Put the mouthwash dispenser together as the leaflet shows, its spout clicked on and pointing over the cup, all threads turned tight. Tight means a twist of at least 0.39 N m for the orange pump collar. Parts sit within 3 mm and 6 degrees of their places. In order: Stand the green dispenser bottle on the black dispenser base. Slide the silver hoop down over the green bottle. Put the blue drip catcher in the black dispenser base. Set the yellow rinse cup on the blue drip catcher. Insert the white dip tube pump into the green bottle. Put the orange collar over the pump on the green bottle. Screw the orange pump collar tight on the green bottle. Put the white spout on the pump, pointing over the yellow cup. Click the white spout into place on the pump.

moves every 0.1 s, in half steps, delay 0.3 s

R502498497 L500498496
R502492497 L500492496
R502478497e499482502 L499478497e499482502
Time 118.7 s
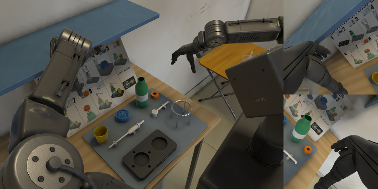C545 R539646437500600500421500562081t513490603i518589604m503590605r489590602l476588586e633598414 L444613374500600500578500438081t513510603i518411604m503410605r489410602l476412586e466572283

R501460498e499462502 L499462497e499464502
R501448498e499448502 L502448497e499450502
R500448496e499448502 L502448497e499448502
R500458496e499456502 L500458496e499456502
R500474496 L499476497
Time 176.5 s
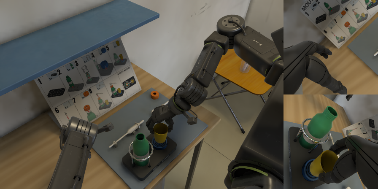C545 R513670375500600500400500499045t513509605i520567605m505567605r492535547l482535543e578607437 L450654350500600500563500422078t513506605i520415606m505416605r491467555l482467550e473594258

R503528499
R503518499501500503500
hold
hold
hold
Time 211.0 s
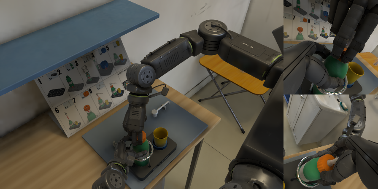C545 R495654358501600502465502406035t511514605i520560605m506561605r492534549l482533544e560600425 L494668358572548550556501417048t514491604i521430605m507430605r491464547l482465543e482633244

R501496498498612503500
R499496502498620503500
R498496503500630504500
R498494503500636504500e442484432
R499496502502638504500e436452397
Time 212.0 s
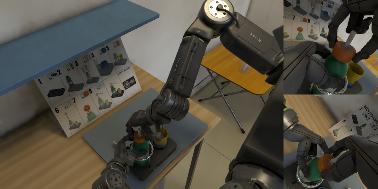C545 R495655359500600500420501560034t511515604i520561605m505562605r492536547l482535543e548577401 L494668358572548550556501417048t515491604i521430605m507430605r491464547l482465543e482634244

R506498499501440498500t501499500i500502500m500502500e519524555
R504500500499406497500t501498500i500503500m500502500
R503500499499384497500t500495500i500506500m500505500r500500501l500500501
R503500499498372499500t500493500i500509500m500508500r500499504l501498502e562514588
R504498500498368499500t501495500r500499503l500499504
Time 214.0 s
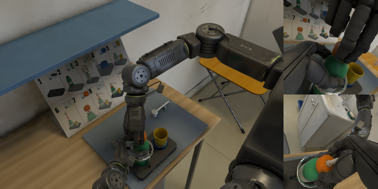C545 R495654358501600501493501400038t513509605i520559606m505562605r492533555l482533550e556605422 L495668358572548550556501417048t515491604i521430605m507430605r491464547l482465543e482634244

R500496500498614503500m499490497l501500498
R503498499498608503500t503520497i498490498m499489497r500500498l501500498e504412472
R503498499499608502500r500500498l500500498
R502498501498616503500r500500498l500500498
R500496504500628504500
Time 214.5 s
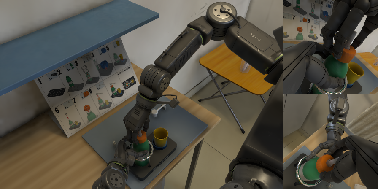C545 R495655358501600502422502437034t512512604i520559605m505559605r492533552l483533548e562583421 L495668358572548550556501417048t515491604i521430605m507430605r491464547l482465543e482634244

R499496502501636506500t504519496i499489497r500500498l500500498e442488432
R499498502502638504500e435474408
R501496503502640504500 Lt502467492
R503496502502630504500t503515498i499492498m500492497r500501499e446470392
R504498500503588502500t501505500i500498500m500498500r500501500
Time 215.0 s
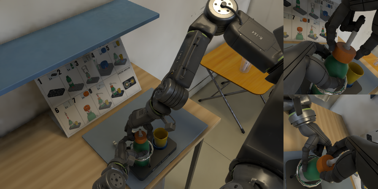C545 R495655359501600500403501523034t512513605i520559605m504559606r492533550l482533545e553580410 L495668358572548550556501417048t514491604i521430605m507430605r491464547l482465543e482634244

R506498499502536501500t501500500i500501500m500501500r500500501
R507500497501480498500t501499500i500502500m500501500l500500501e502514518
R506500499501440498500t501498500i500502500m500502500e519524555
R504500498499406497500t501498500i500502500
R504500498498384499500t500495500i499507500m500507499r500500501
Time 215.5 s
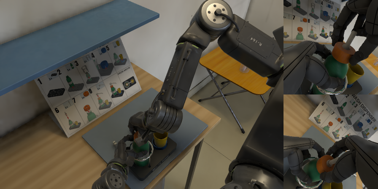C545 R495655359500600501437499578037t511511605i520560606m504561606r492534549l482533544e547576398 L495668358572548550556501417048t514491604i521430605m507430605r491464547l482465543e482634244

R504498498498372499500t501493500i499512500m500511499r500500503l500500502e562512585 Lt502466491i497517498
R504498500498368499500t501496500i500509500m501509499l500500503
R504498500498374499500t501500500r499500503e552502555
R503500502498380499500i500502500m501499500r499500503l500500503
R501498503497388501500t500506500i500497500m500495500
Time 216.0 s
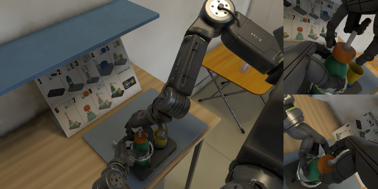C545 R495655358501600501401501512053t512505605i520571606m504570605r492533552l482533546e557580415 L495668358572548550556501417048t515491604i521430605m507430605r491464547l482465543e482634244

R497496501496394502500m500495500e512572541
R497496501496396502500t500505500m500495500
R499498502496388500500t500504500i500496500m500495500
R502498501497382498500t500504500i500496500m500495500
R504498498496396500500t500504500i500495500m500495500
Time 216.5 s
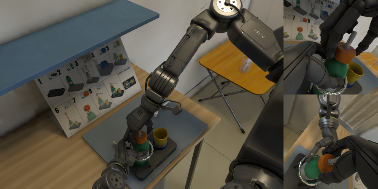C545 R496655358501600503427502432047t513510605i520570606m505568605r491534555l482533550e562589424 L495668358572548550556501417048t515491604i521430605m507430605r491464547l482465543e482634244

R505498496497422501500t500499500i500494500m500495500
R504500498497456501500i500494500m501500500
R503500499500480500500i500493500m500501500
Ri500493500
Rt499504499i500497499m500498499
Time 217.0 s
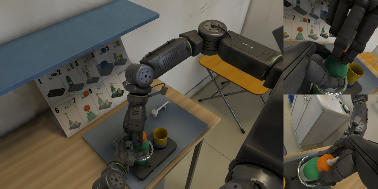C545 R496655358501600501491501400038t514512605i520563606m505562606r491534555l482533550e556606422 L495668358572548550556501417048t515491604i521430605m507430605r491464547l482465543e482634244

Rt500510499i499496499m500495499r500500499l501500499
R502500501500508500500t500515498i499494498m500493498r500500497l501500498
R500498500502546501500t500515498i499493498e523474520
R499498502502588501500t500515498i499491498m500493499l500500498e538438527
R499498502501614503500t501515498r500500498l500500498
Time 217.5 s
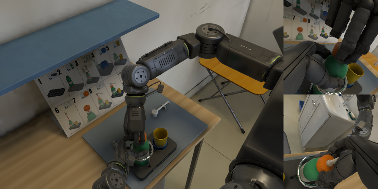C545 R496655358501600501495501400035t514512604i520560606m505560605r491534554l482533549e555606421 L495668358572548550557501418048t515491604i521430605m507430605r491464547l482465543e482634244

R499498502500618504500t502517497m499493498r500500498
R502498501498614503500t502519496i499491498m499492497r500500498l501501498e515388476
R502498501497608501500t502520496i499490498r500500498e505434482
R502498501497608501500t501520496r500501498l500500498e490486486
R499498502498616503500m500491497r500501498l500500498
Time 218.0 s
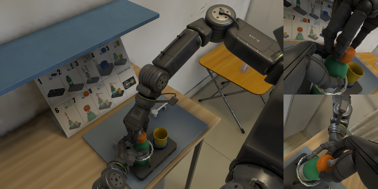C545 R495655359500600503428502431034t513513604i520559605m505560605r492533551l482534546e562587423 L495668358572548550556501417048t515491604i521430605m507430605r491464547l482465543e482634244

R498498503500628504500
R498498503501636506500e440484430
R499498502502638504500e435452398
R501498503502638504500t504519496i498490497r500501499l500501499e436452385
R502496504503630502500t503514498i498492498m500493498l500501500e447452380
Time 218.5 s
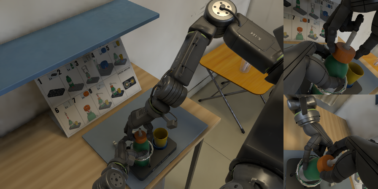C545 R495655359502600500401502513034t512513604i521559606m505560605r492534548l482534543e556585416 L495668358572548550556501417048t515491604i521430605m507430605r491464547l482465543e482634244

R505498503503588502500t501505500i500498500m500498500l500500501
R504498500503536499500t499500500i501501500m500501500r500499501l500499500
R506500499501480498500t500499500i500501500m500502500l500499500e504510517
R506500499501440498500t501499500i500502500m500502500e519522555
R504500498498406499500t500498500i500502500m500502500
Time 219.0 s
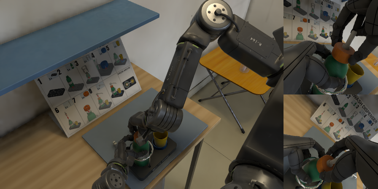C545 R495655359500600501438499579036t512511605i521560606m506561605r492535548l482534543e546576397 L495668358572548550556501417048t515491604i521430605m507430605r491464547l482465543e482634244

R503500499498384499500t500495500i500507500m500506500r500500501l501500501
R504500498498372499500t500493500i499512500m500509500r500500503e562512585
R504498500500368500500t500496500i499510500r500499503l500499504
R504498500498372499500t500499500i499505499r500500505l500499503
R504498500498380499500t500502500i500502499m500499500l500499505e539502539
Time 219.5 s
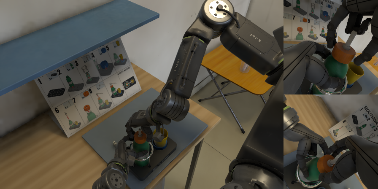C545 R495655359501600501403501522049t512506605i521568606m506568605r492534549l482534544e554580412 L495668358572548550556501417048t515491604i521430605m507430605r491464547l482465543e482634244

R502498501497388501500t500506500i500496500m500495500r500500503
R497496501496394502500i500494500r500500502e509568537
R497496501494396501500t500505500m500495500
R500498500496388500500t500504500i500495500m500495500
R502498501496382500500t500504500i500495500m500495500
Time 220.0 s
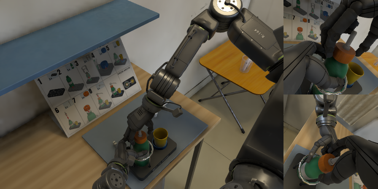C545 R496655359501600503422503437047t512509605i520570605m506568605r492533555l482532550e562584422 L495668358572548550556501417048t515491604i521430605m507430605r491464547l482465543e482634244

R504498498496396500500t500504500i500495500m500495500
R502498497497422501500t500501500i500495500m500495500
R504500498499454502500t500499500i500495500m500500499 Lt500466491
Rt500501500i500499500m500498499
R504500500500494500500t500509499i499498500m500496499r500500499l500501499
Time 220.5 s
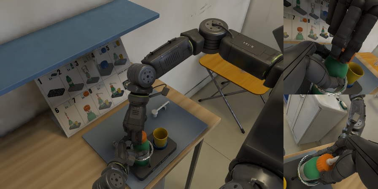C545 R495655359501600501487501401037t513513605i520563605m506562606r492534555l482532550e557605423 L495668358572548550556501417048t515491604i521430605m507430605r491464547l482465543e482634244

Rt500515498i499495499m500493499r500500497l501500498
Rm500493498l501500498
R502498501500506500500t500517497i500492498m500491497r500500497l501500498
R500498500500528500500t501523494i499489497m499487496l501500498e512482510
R503498499502552501500t501525494r500500498l500500498
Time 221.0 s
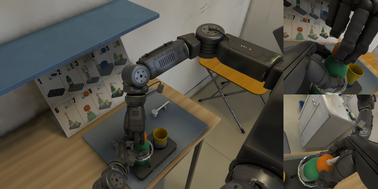C545 R496655358500600501497501400035t513514605i520561605m505561606r492534553l482533548e555607421 L495668358572548550556501417048t514491604i521430605m507430605r491464547l482465543e482634244

R503496499502570501500r500500498l500500498
R502496501499578502500r500500498l500500498
R500498500499580502500e525428506
R500498500499578502500t504525494r500501498l500501499
R500496500499572502500
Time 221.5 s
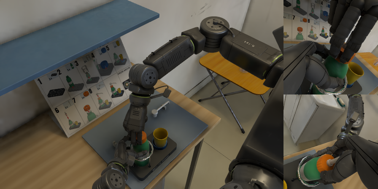C545 R495655358501600502460502408034t511514605i520560605m505560605r492533550l482533545e560600425 L495668358572548550556501417048t514491604i521430605m507430605r491464547l482465543e482634244

R502496501499566502500
R502498501499562502500
R502498501500560500500t503525493r499501499l500501499
R502498501500558500500
R500498500499558502500t503527493i499489498m500487496
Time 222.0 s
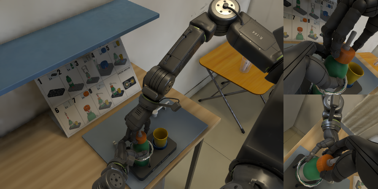C545 R495655359500600501419501442033t512514605i520560605m505560605r492534548l482534544e562583421 L495668358572548550556501417048t514491604i521430605m507430605r491464547l482465543e482634244

R499496502499558502500t503524494r500501499l500501499
R502498501499558502500
R502498501499560502500t504528492i498488497m500486495e477496476
R502498501502560501500t504531490i498486496m500484494
R502498501502558501500t504534488i498484495m500483493
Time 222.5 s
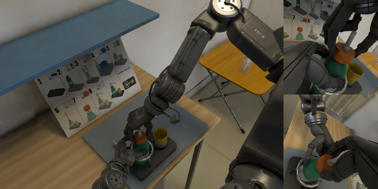C545 R495655359501600501402501481033t512514605i520560605m505560606r492536547l482535543e560580418 L495668358572548550556501417048t514491604i521430605m507430605r491464547l482465543e482634244

R502498501502558501500
R501498503500558500500
R501498503500558500500t506533489e472494463
R503498502500558500500e473486454
R503498502502558501500
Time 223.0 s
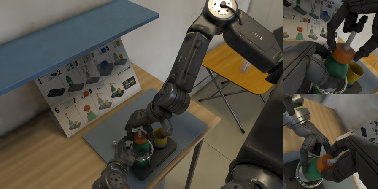C545 R495655359501600501403500525032t509515604i521559605m505560606r492536547l482535542e554579412 L495668358572548550556501417048t514491604i521430605m507430605r491464547l482465543e482634244

R503498502502558501500t508534488
R503496502502558501500
R502496504502558501500e476496456
R503496502501556503500t512534489i496485496m499482493e481482448
R503496502502540501500t515534489
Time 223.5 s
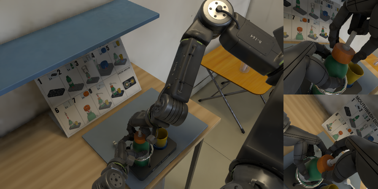C545 R495655359501600501423500564032t507515604i522559605m506561606r492536547l482535542e548578403 L495668358573548550556501417048t514491604i521430605m507430605r491464547l482465543e482634245

R503498499500488500500e502506511 L503498499500500500500
Rt518534488
Lt504467491m498520495
hold
hold
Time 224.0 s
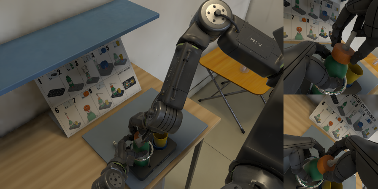C545 R495655359501600501432500574033t507515604i520559605m507561606r492536547l482535542e547577399 L495668358573548549555501417048t512490604i520430605m506429605r491464547l482465543e482634245

R503498499500516500500t516535487i497484495e494498484
R503498502500530500500e491490470
R503498502500528500500
hold
hold
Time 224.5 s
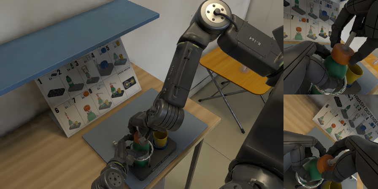C545 R495655359501600501435500576033t509515604i520560605m507561606r492536547l482535542e547577398 L495668358573548549555501416048t512491604i520430605m506430605r491464547l482465543e482634245

Rt518535487m497481492 Lt507467491
hold
Rt514527492i498488497m498486495
Rt505510499i499496499m500495499
Rt500499500i500501500m501501500
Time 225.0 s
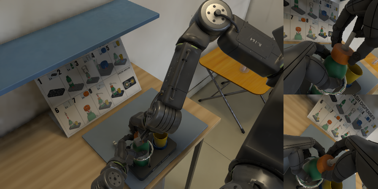C545 R495655359501600501440500580033t509515604i520560605m506560606r492536547l482535542e546576397 L495668358574548548555500416048t512490604i520430605m506429606r491464547l482465543e482634245

Rt501499500i500501500m501501500
Rt502498500i500502500m501502500
Rt502498500i500502500m501502500
Rt502495500i499505500m500505500r500499501l500499501
Rt503493500i499510500m499509499r500498503l501498502
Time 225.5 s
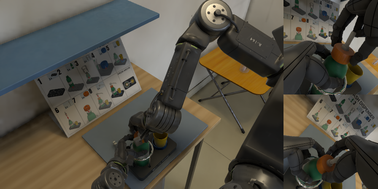C545 R495655359501600501441500581037t507512604i521562606m507563606r492536547l482535542e546576396 L495668358573548549555501417048t514491604i520430605m506430605r491464547l482465543e482634245

R502496501t503495500i500508500m498507499r500499505l500499503
R503474499t503499500i500504500r500499504l501498504e508480495
R503446499l500499505e519460493
R504424500r500500502e529448492
R504422505t501502500i500499500m500498500r500500504l500500503e533450497
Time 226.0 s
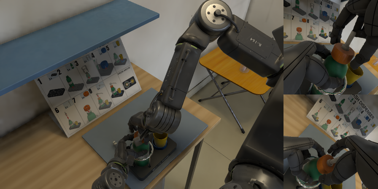C545 R495654359501600501441500581053t511506604i520571606m506571605r492534551l482533546e546575396 L495668358573548549556501417048t514491604i520430605m506430605r491464547l482465543e482634244

R507448519500496500500t501508500i500497500m500496500r500500503l500500501
R511486538500494500500t500502500i500499500m500499500e528478523
R520530565500490500500e531480530
R526558586500486500500m500501500e532492542
R530572598500484500500e532520568
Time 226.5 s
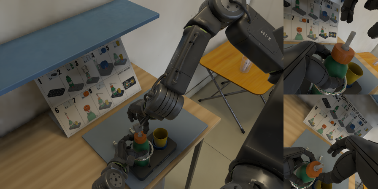C545 R496642362501600501440500580045t513511604i520569606m505569605r492534555l482533550e553566397 L495668358573548550556501417048t514491604i520430605m506430605r491464547l482465543e482634244

R532578602500482500500
R533580604500482500500e536556592
R533580604500484500500e541560588
R532580602500484500500e550572592
R532580602500484500500e563592598
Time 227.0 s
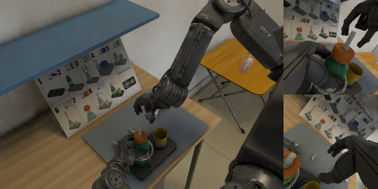C545 R501657383501600500430500572048t513509604i520570606m505570605r492534555l482533550e560570412 L495668358573548550556501417048t514491604i520430605m506430605r491464547l482465543e482634244

R532580602501482503500e577608598
R532580602501484503500e589618591
R529574595502484501500e588610571
R526562581500488500500e579592551
R517540554500492500500e555562529
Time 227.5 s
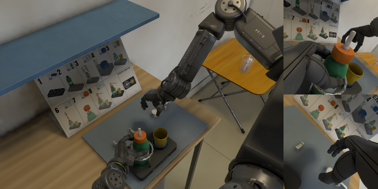C545 R507674405500600500422500562048t513509604i520570606m505570605r492534555l482533550e575590432 L495668358573548550556501417048t514491604i520430605m506430605r491464547l482465543e482634244

R510518525e526526512
Re509512504
L501500498
hold
R502502501
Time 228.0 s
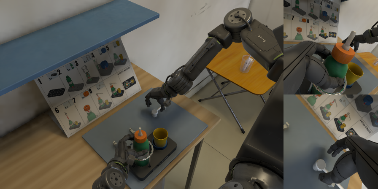C545 R510683416500600500418500557048t513509604i520570606m505570605r492534555l482533550e586602439 L495668358573548550556501417048t514491604i520430605m506430605r491464547l482465543e482634244

R498514499502498501500
R496528500t500503500i500498500m500497500
R496538500t500504500i500496500m500495500
R498540499499498502500t500504500i500496500e488524497
R501528498t500509499i500496499m500496499e492516497
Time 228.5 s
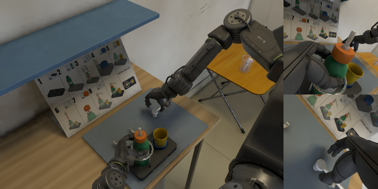C545 R510685416500600501418500557047t513510604i520570606m505569605r492534555l482533550e585604439 L495668358573548550556501417048t514491604i520430605m506430605r491464547l482465543e482634244

Rt500501500i500498500m500499500e492504497
hold
Rt500500501i500498500m500498500
Rt500504500i500495500m500495500 Lt503466491m499520494
Ri500495500
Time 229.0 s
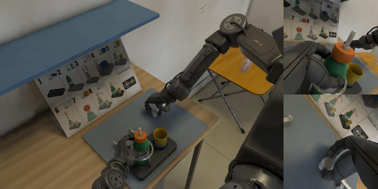C545 R509691416500600500417500556037t513515604i520565605m505565605r492534555l482533550e583607439 L495668358573548550556501417048t515491604i520430605m506430605r491464547l482465543e482634244

Rt500505500i500495500m500496500
Rt500504500i500495500m500496500
Rt500504500i500495500m500496500
Rt500499500i500495500m500496500
Ri500499500m500495500
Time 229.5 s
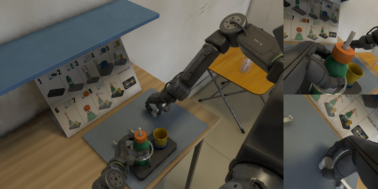C545 R509691416500600500417500556026t513520605i520558605m505558605r492534555l482533550e583607439 L495668358573548550556501417048t514491604i520430605m506430605r491464547l482465543e482634244

Rt501509498i499496499m500498499
Rt502525493i498491497m500493497r500500498l501501498
Rt504536486i498484494m499487494
Rt504535484i498481493m499484493r500500497l501500498 Lt502466491m499519494
Rt504535483i497480492m499483492l500500498
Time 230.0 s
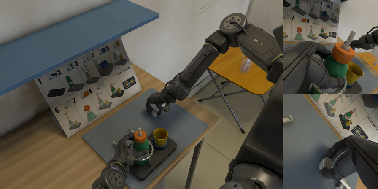C545 R509691416500600500417500556022t513521604i520555606m506556605r492534555l482533549e583607439 L495668358573548550556501417048t514491604i520430605m506430605r491464547l482465543e482634244

Rr500500498l500500498
Rr500500498l500500498
Rr500500498
Rm500483492r500500498l500501498
hold
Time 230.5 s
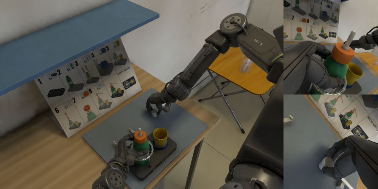C545 R510691416500600500417500556020t512523604i520555605m505555605r492534551l482533546e583607439 L495668358573548550556501417048t514491604i520430605m506430605r491464547l482465543e482634244

R500496500r500501498l500501498
R500476500
R500452496
R497432479
R490422456t505535484r500501499
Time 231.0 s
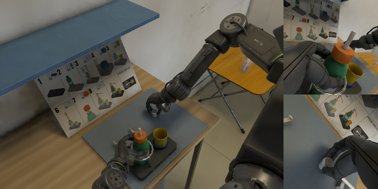C545 R509690416500600500417500556020t512522604i520554605m506555605r492534548l482535543e583606439 L495668358573548549556501417048t514491604i520430605m506430605r491464547l482465543e482634245

R485418431e467450481
R482416414500502500500
R480416406
R477414402e440448461
R477416402e434422443
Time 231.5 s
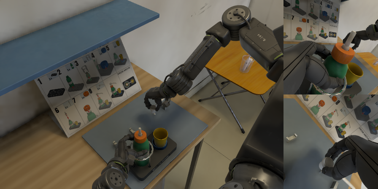C545 R507673406499600500418499557020t512523604i520554605m506556605r492535547l482535543e580597436 L495668358573548549556501417048t514491604i520430605m505430605r491464547l482465543e482634244

R477416402e437400428
R479416403e444392414
R479414403500502500500e455400411
R479416403t506535483r499501499e462422418
R478416405499502502500e470430417
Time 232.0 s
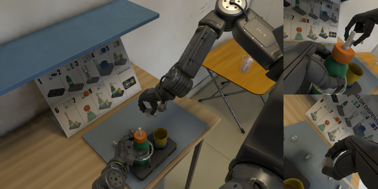C545 R502655385499600500418499557020t512523604i520554605m506556605r492535547l482535543e567579424 L495668358573548549556501417048t514491604i520430605m505430605r491464547l482465543e482634244

R480420409e479434415
R482428414e483446423
R487456435
R491486459
R498502482
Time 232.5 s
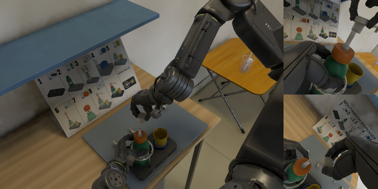C545 R497637364499600500419499558020t512523604i520554605m506555605r491536547l482535543e560563405 L495668358573548550556501417048t514491604i520430605m505430605r491464547l482465543e482634245

hold
Lt501466492
R503500499
hold
hold
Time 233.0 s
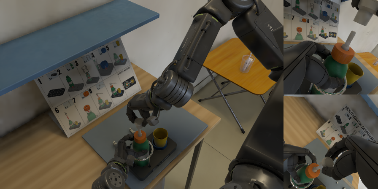C545 R495636359499600500419499558020t512523604i520554605m506555605r491536547l482535543e558562400 L495668358573548549556501417048t514491604i520430605m505430605r491464547l482465543e482634245

hold
R502514504500506500500
R504528505500510500500t507535483m498482491e488498482
R504536505502510501500e487494475
R503532502e490492475
R504520500m502485493e494498484
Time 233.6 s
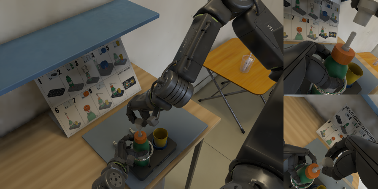C545 R495637359499600500420499559020t512523604i520554605m506555605r491536547l482535543e557563400 L495668358573548549556501417048t513491605i520430605m505431605r491464547l482465543e482634245

Rt502535484e497500493
hold
Rt500535483
Rt498529488i498484494m499488495l500501499
Rt498520494i499489497m499492497
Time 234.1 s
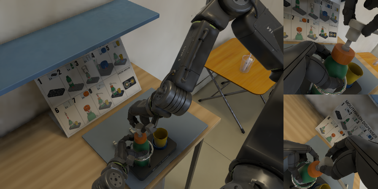C545 R495642359498600501422498562019t517522604i520555605m506554604r491536547l482535543e556562396 L495668358573548549556501417048t513491605i520431605m505431605r491464547l482465543e482634245

Rt500507499i499496499m500497499l500500501
R502500501t502500500i499501500m501500500l500499501 Lt503465491
Rt502499500i499501500m501501500
Ri500502500
Rt501499499i500502499m500502499
